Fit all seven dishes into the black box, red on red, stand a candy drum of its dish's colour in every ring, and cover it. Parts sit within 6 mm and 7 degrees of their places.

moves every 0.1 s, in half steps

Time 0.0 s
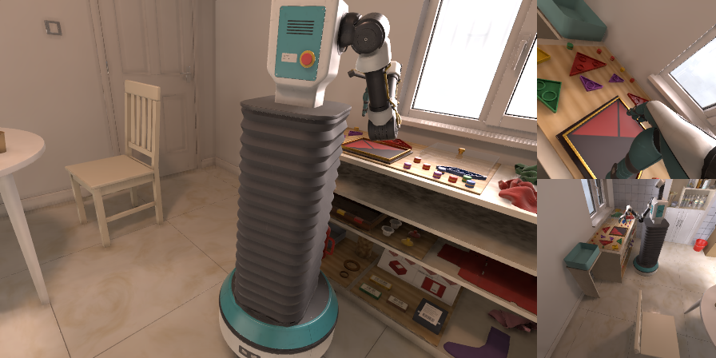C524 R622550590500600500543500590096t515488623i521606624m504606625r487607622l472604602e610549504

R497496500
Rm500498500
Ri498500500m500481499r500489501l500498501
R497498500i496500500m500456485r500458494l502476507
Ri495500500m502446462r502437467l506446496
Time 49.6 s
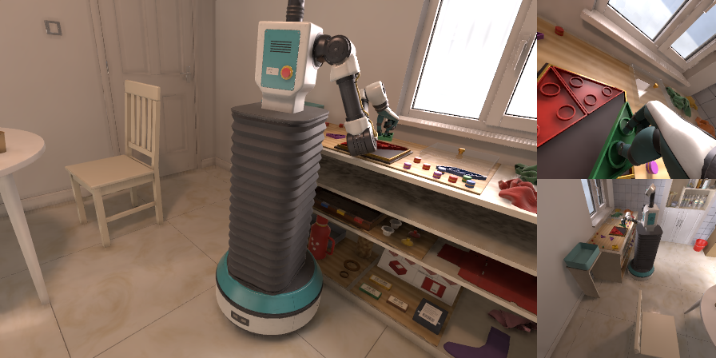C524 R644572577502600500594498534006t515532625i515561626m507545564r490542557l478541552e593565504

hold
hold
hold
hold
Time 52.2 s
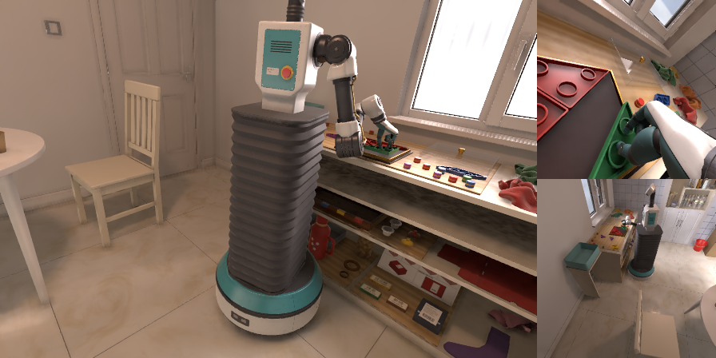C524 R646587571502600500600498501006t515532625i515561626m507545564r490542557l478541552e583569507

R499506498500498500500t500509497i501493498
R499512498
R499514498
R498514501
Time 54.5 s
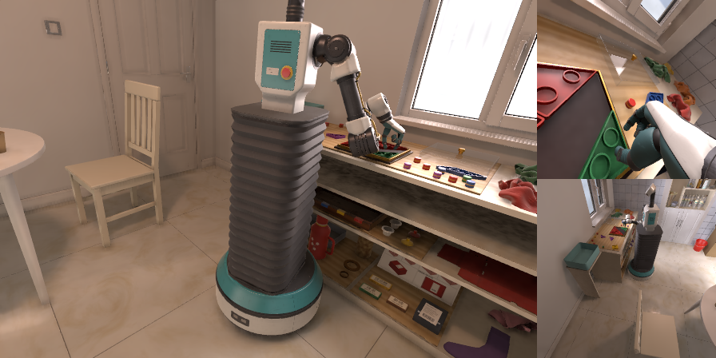C524 R654583566502600500600498492018t515524624i515570625m507544572r490539563l479539557e597561498

R615488438499542498500m499500502r500500502l500500502
R619494438499546498500
R618494439500546500500r500501501
R616494440500544500500m500500501r500501501
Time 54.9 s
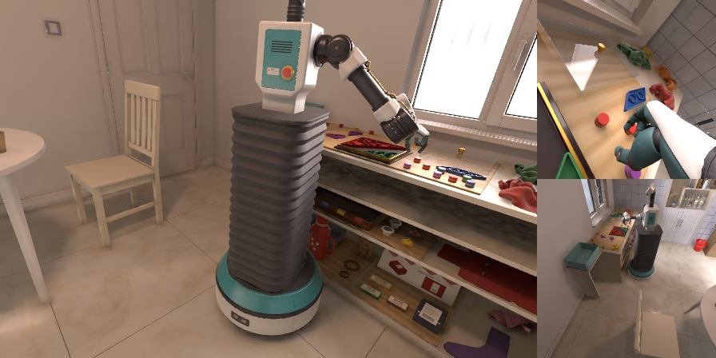C524 R677582553501600499593499463018t515524624i515570625m506544574r490539565l478539559e618542489

R618494439499544498500r500501501
R619496438499544498500
R620496439499546498500
R616500440499544498500
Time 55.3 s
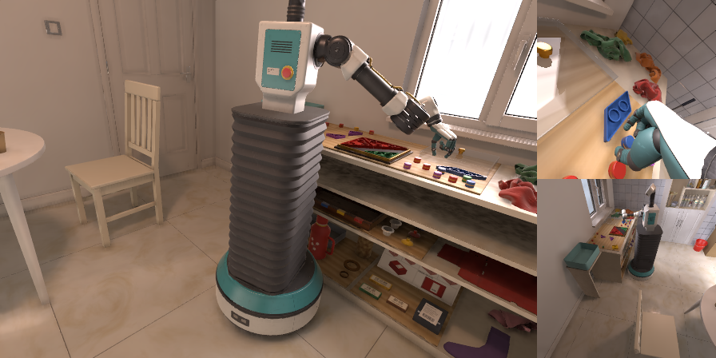C524 R697582543501600499580499441018t515524624i515570625m506544574r490540566l479539559e626537496

R597506448499538498500
R577512459499528498500
R547518475499518498500
R523522487499510498500
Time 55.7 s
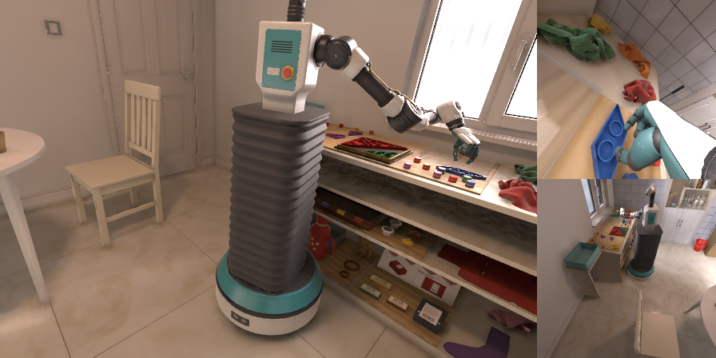C524 R717584532500600499563499422018t515524624i515570625m506544574r490540566l479539559e629539511

R505518496
R498508501
R496502501
hold
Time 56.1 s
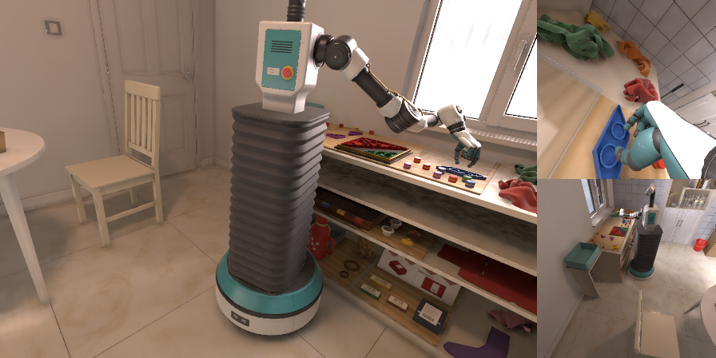C524 R718587532501600499562498421018t515524624i515570625m506544574r490540566l479539559e629540514

hold
hold
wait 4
R494494499
hold
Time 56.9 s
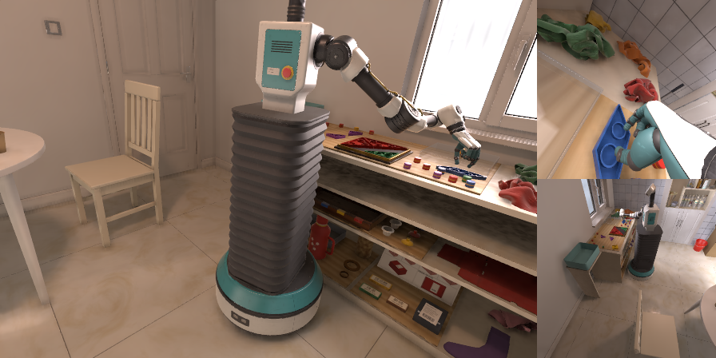C524 R718587532501600498562498421018t515524624i515570625m506544574r490540566l479539559e629540514

hold
R499496498
R499498498
R499510498
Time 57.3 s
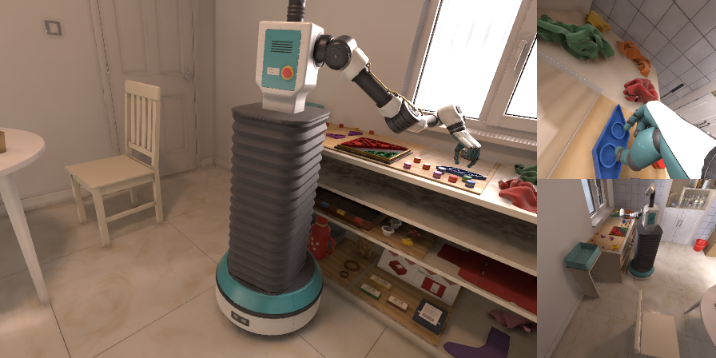C524 R718587532501600498562498421018t515524624i515570625m506544574r490540566l479539559e629540513

R499524498
R497532500500498500500
R497528500
R497522500
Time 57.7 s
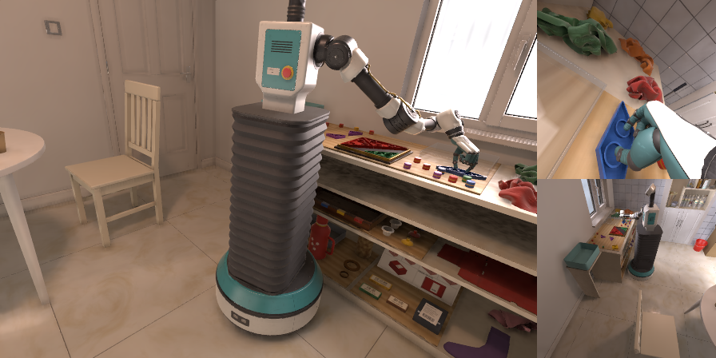C524 R718592532501600498562498422018t515524624i515570625m506544574r490540566l479539559e628542515

R497516500
R497510500
R497502500
R497502500
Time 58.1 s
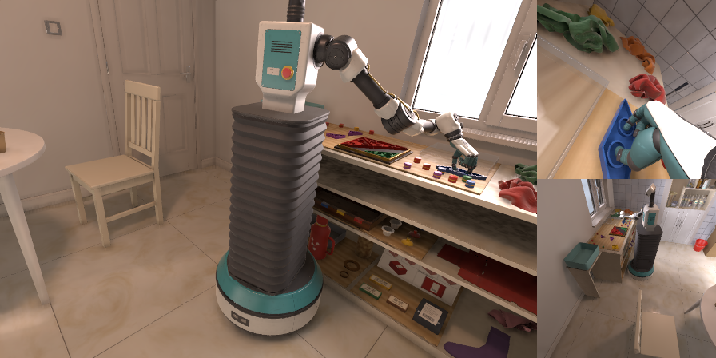C524 R718595532501600498562498422018t515524624i515570625m506544574r490540566l479539559e627542517

hold
hold
Rt501504500i500497500
hold
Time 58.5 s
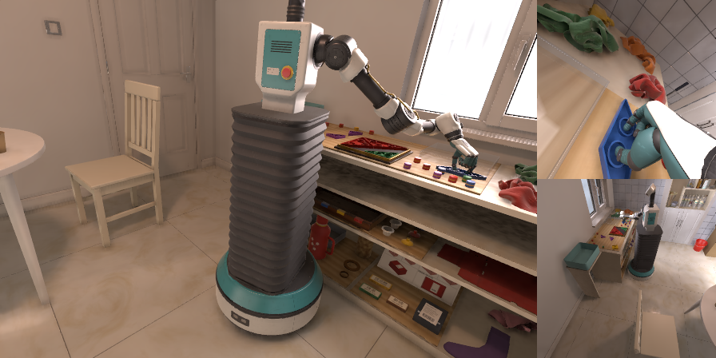C524 R718595532501600499562498422017t514524624i515569625m506544574r490540566l479539559e627542517

Ri500497500
Rt501505500i500497500
Ri499497500
Rt500505500i499497500
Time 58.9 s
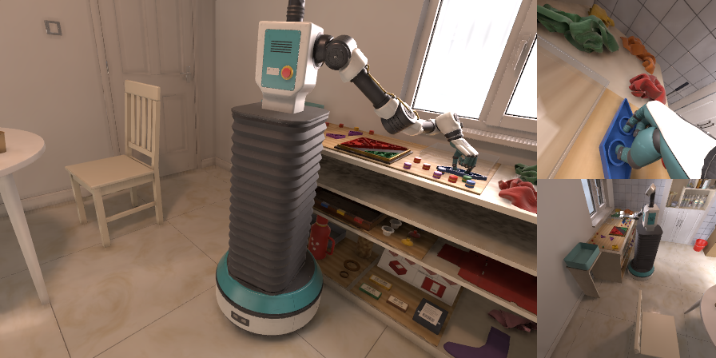C524 R718595532501600499563498422013t515527625i515566625m506544574r490540566l479539559e627542517

Rt500505500i500496500
Rt500505500i500496500
Rt500505500i500501500
Rt500506500
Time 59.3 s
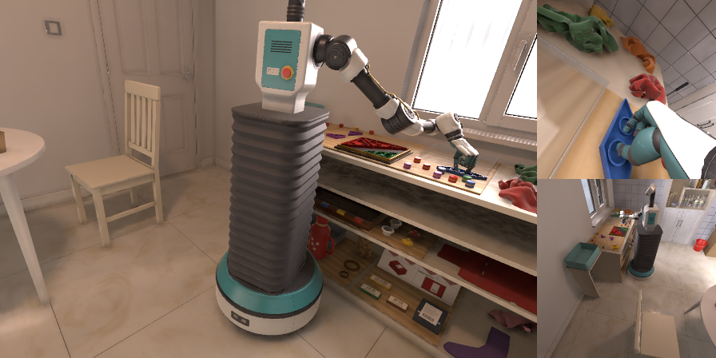C524 R718595532501600499562498422008t515531625i515564626m506544574r490540566l479539559e627542517

Rt500506500
Rt501504500
Rt501504498i501495499m500500499
Rt501507497i501491498m500500497r500500497l501500497
R496498498i501492498
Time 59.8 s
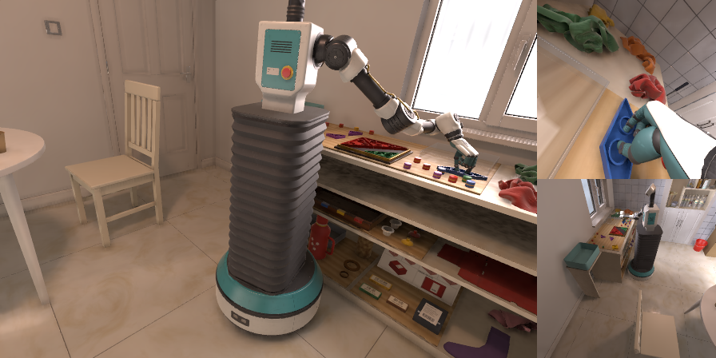C524 R718595532501600499562498422005t515534624i516564625m506544573r490540565l479539559e627542517

R496480498m500500497r500500497
R496458501m500500497r500500497l500500498
R491430518500488500500t500505499i500496499m500500497l500500498
R483418537500474500500t500504499i500497499m500500497r500501498l500501498
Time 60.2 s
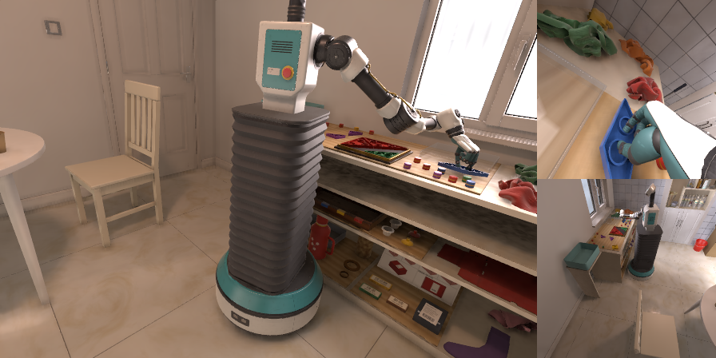C524 R718589533501600499564498423005t515534624i515564625m506544570r490540561l479539555e628541514

R475430561500456500500
R467454580500442500500t501505499i500496499
R461478588500434500500i501495499
R458488588500432500500t501506499i501494499m500500499r500501499
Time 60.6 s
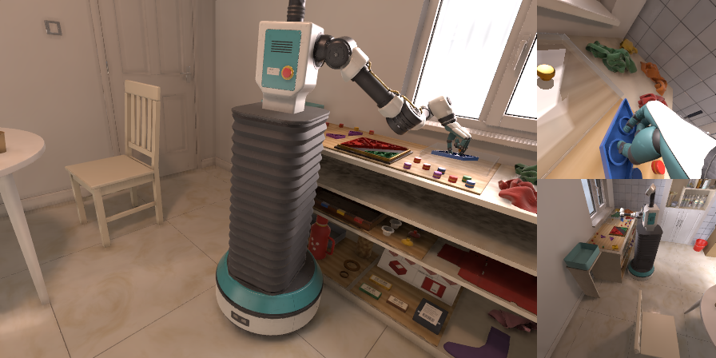C524 R712580546502600498586498450005t515534624i515564625m506544568r490541560l479540554e627540507

R454494583501430502500t501507498m500500498l500500499
R453496579503430500500i501493498r500501498
R451496573503432500500m500500498l500501498
R448496570502432499500
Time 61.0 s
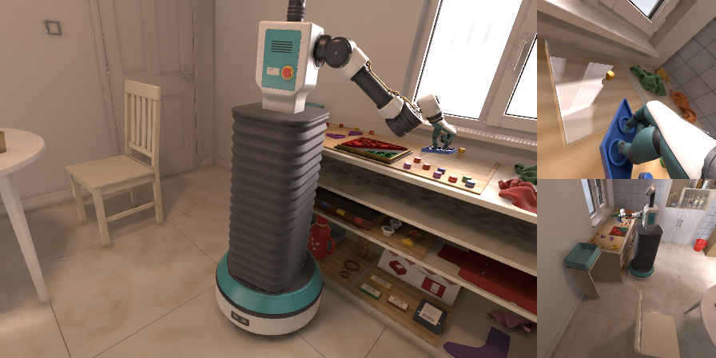C524 R705580560502600500599498488005t515534624i516564625m506544566r490542559l478540553e625541501

R445496565500432500500
R442498562500432500500
R440496556501430502500
R439496552501430502500
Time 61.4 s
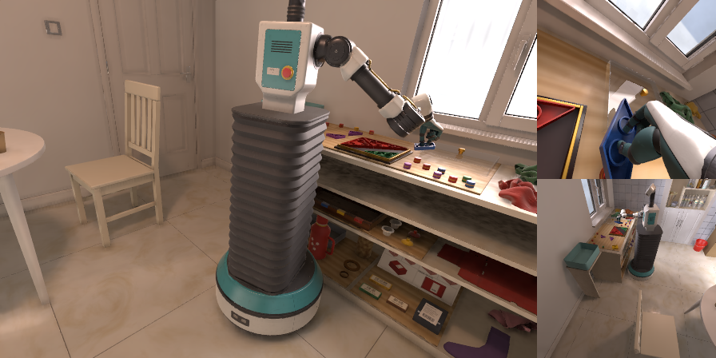C524 R693580574502600500592498539005t515534624i516564625m506544565r490542558l478541552e625539496

R437496546501432502500
R433498544501432502500
R430496541500432500500
R429496536500432500500
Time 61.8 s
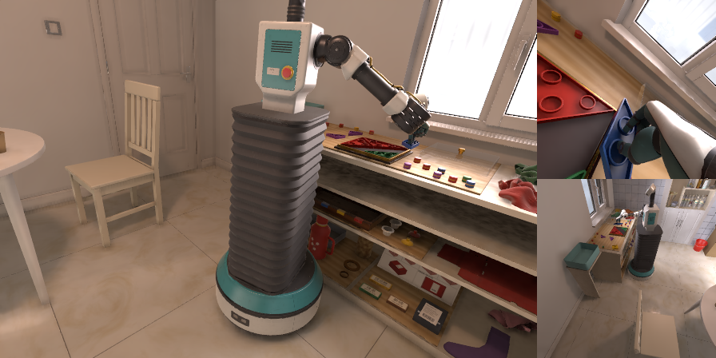C524 R680580583501600501565498576005t515534624i516564625m506544565r490542558l478541552e626535492

R425496532501432502500
R423496526501432502500
R419496521501432502500
R417496515501432502500
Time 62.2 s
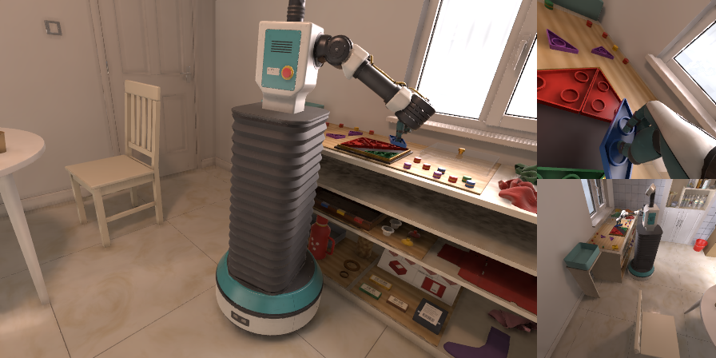C524 R668579588501600502531498595005t515534624i516564625m506544565r490542558l478541552e627531490

R412498512500430500500
R412498509500432500500
R407498506500432500500
R406498501500432503500
